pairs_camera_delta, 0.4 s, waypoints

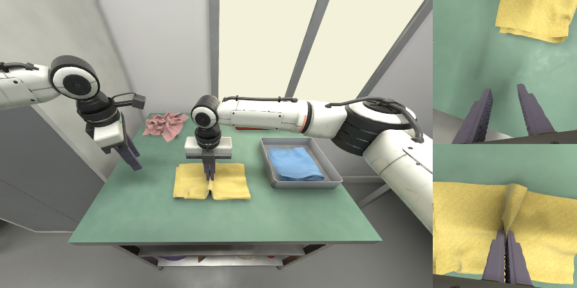R -22 114 511, 0 73 68, 100 1 -1, 3. L -255 51 456, 0 66 75, 45 67 -59, 42. Base. Head 0 43. Camera 456, 0 -73 -68

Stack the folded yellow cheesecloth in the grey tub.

R: position x=+19 y=-106 z=-88 rotation rx=-0.1 ry=+0.1 rz=-0.1 grip=+2 | L: position x=+0 y=+0 z=+0 | base forward=+0 left=+0 turn_left=+0.0
